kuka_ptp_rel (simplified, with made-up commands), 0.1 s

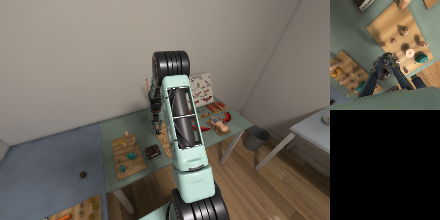R joints 11 43 2 98 -3 39 15, 538 -88 103, -1 -1 -100, -38 -93 1, 20. Torso joints 359. Base. Camera -3 99 765, 70 -32 -64, -41 -91 0

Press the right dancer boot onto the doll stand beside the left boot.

PTP_REL {A1 -2.10, A2 -1.13, A3 -1.67, A4 2.06, A5 2.51, A6 -0.61, A7 7.17}
GRIP(0.0)
